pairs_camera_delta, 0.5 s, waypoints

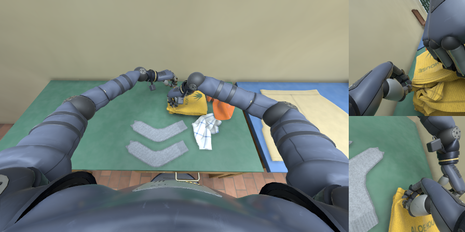R 5 -58 657, 7 57 82, -85 -39 34, 0, tips 16 46 121, 22 59 126, 5 51 123, -12 51 122, -28 53 110. L -5 -195 740, 39 33 86, -83 54 17, 0, tips 17 -44 122, 21 -57 126, 4 -53 124, -12 -51 122, -28 -52 109. Base. Head 3 58. Camera 1409, 0 -53 -85

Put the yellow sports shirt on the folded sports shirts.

R: position x=-18 y=+5 z=+11 rotation rx=+0.5 ry=-0.8 rz=+0.6 grip=+1 thumb thumb_x=+2 thumb_y=+11 thumb_z=-5 index index_x=-2 index_y=-13 index_z=-5 middle middle_x=+0 middle_y=+0 middle_z=+1 ring ring_x=+0 ring_y=+0 ring_z=+0 little little_x=+0 little_y=+0 little_z=+0 | L: position x=-17 y=+2 z=+6 rotation rx=-2.3 ry=-3.5 rz=+2.2 thumb thumb_x=+0 thumb_y=-13 thumb_z=-6 index index_x=-1 index_y=+11 index_z=-4 middle middle_x=+0 middle_y=+2 middle_z=-1 ring ring_x=+0 ring_y=-2 ring_z=+0 little little_x=+0 little_y=-1 little_z=+0 | base forward=+0 left=+0 turn_left=+0.0 | head pan=-0.2 tilt=+0.0
